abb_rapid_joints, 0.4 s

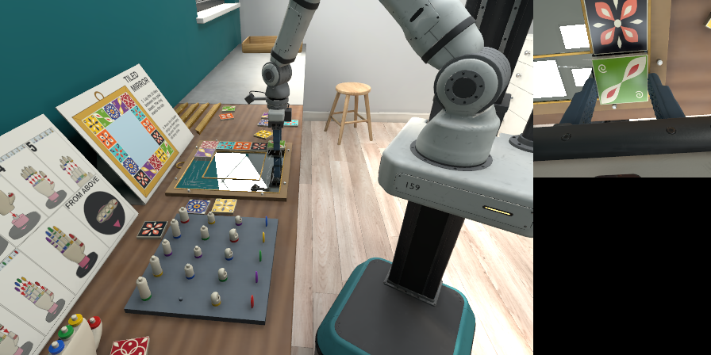R joints 95 44 111 1 26 -34, 18 -492 37, 0 0 -100, -88 -48 -1, 55. Torso joints 505. Base. Camera 822 43 502, -69 -50 -53, -57 82 -3
MoveAbsJ [94.9,43.5,111.2,0.5,25.5,-34.2], vmax, fine, tool0;
g_MoveTo 54.9;
Set_torso [504.9];
Set_base [0.0,0.0,0.0];

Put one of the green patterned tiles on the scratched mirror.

MoveAbsJ [95.0,44.8,110.9,0.6,24.5,-33.8], vmax, fine, tool0;
g_MoveTo 47.0;
Set_base [0.2,0.0,0.0];
